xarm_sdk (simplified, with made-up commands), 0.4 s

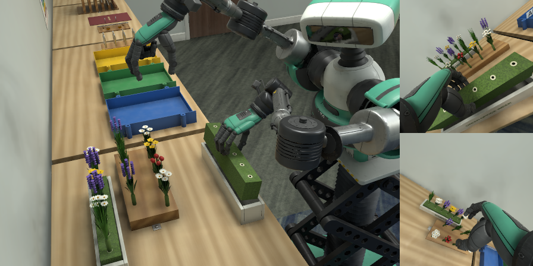R 609 25 445, 0 0 -100, 100 0 0, 62, tips 15 8 124, 24 85 126, 6 85 125, -10 40 66, -22 38 60. L 403 -49 139, 19 -1 -98, -98 -7 -19, 46, tips 15 -16 124, 21 -77 125, 4 -77 125, -13 -76 121, -28 -74 109. Base. Camera 679 899 807, -16 -83 -53, -97 22 -5
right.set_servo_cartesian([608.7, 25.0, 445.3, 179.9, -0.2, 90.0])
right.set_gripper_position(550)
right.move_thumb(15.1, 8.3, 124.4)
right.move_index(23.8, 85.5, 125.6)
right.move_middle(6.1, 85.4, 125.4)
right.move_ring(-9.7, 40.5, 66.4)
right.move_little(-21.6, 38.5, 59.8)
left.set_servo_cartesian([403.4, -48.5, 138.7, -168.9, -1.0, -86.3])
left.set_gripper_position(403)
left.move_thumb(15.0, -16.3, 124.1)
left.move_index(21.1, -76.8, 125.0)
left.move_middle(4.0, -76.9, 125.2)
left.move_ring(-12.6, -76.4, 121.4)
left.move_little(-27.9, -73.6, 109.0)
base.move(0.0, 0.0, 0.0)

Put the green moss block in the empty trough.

right.set_servo_cartesian([608.6, 25.2, 445.4, 179.9, -0.1, 90.0])
right.move_thumb(15.3, 8.0, 124.4)
right.move_index(23.8, 85.1, 125.6)
right.move_middle(5.9, 85.6, 125.3)
right.move_ring(-9.8, 40.6, 66.2)
right.move_little(-21.4, 38.4, 59.8)
left.set_servo_cartesian([402.5, -44.4, 128.3, -169.0, 0.1, -86.5])
left.set_gripper_position(271)
left.move_thumb(14.3, -29.4, 122.1)
left.move_index(21.0, -70.1, 124.2)
left.move_middle(4.1, -72.4, 124.2)
left.move_ring(-12.4, -74.4, 121.3)
left.move_little(-27.9, -73.4, 108.9)
base.move(0.0, -0.1, 0.0)
